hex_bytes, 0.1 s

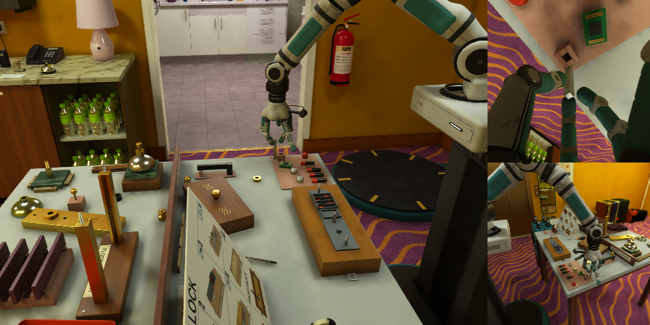R 111 584 1279, 0 100 0, -99 0 -14, 20, tips 0 -17 146, 113 -36 129, 11 15 146, -11 15 146, -113 -36 129. Base. Camera 662, 0 47 88, 100 1 0

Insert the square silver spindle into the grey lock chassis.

800800800800800800E8D80080980D80C7F37ED7FD7FA80E8077F58117F47F37ED800800800
